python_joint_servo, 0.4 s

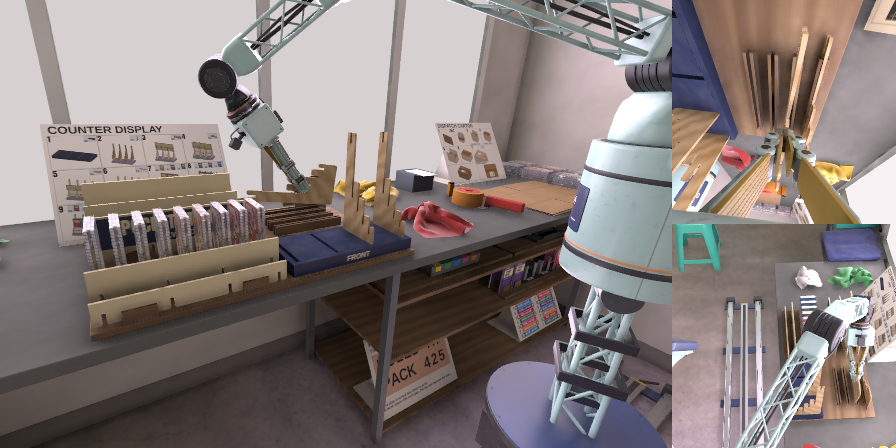R joints -26 70 58 -17 85 -25, 834 282 119, -34 -49 -80, 84 -54 -3, 4. Torso joints 251. Base. Camera 306 1095 354, 42 -84 -34, -89 -46 4
arm.servo_j([-0.452, 1.214, 1.020, -0.295, 1.491, -0.443])
arm.gripper.move(0.004)
torso.move(0.251)
base.move(0.000, 0.000, 0.000)

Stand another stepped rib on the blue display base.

arm.servo_j([-0.386, 1.077, 1.204, -0.067, 1.243, -0.446])
arm.gripper.move(0.000)
